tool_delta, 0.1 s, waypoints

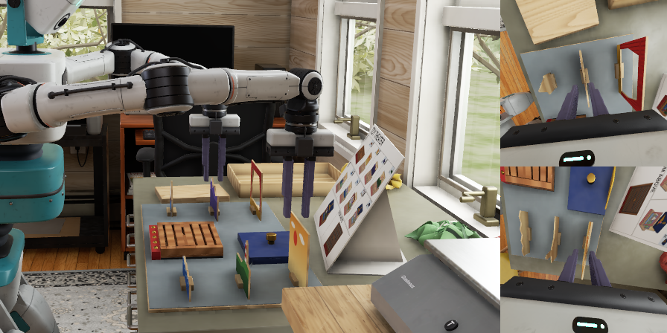R 105 423 1442, -1 100 -1, 99 2 17, 26. L -86 472 1917, -1 100 0, 99 1 15, 26. Base. Camera 585, 1 22 97, 100 -3 0

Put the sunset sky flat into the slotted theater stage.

R498506502499500499500 L503502503499500500500 B500500500
